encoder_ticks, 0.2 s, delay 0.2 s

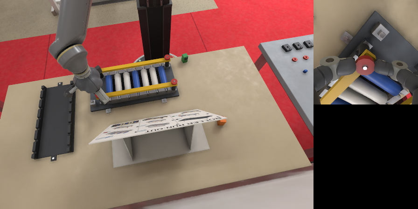R joints 23 52 -12 87 -1 50 86, 587 -325 940, -1 -2 -100, -75 -66 2, 24, tips 0 -26 158, 30 95 176, 0 21 160, -30 96 176. Torso joints 881. Base. Camera 988 -84 1594, -44 2 -90, 11 99 -3
2306,2636,1910,3033,2035,2622,3032,24,0,-26,158,30,95,176,0,21,160,-30,96,176,881,0,0,2048

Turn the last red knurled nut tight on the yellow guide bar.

2302,2608,1903,3037,2024,2650,3022,42,0,-34,159,30,109,169,0,31,160,-30,110,168,881,0,0,2048
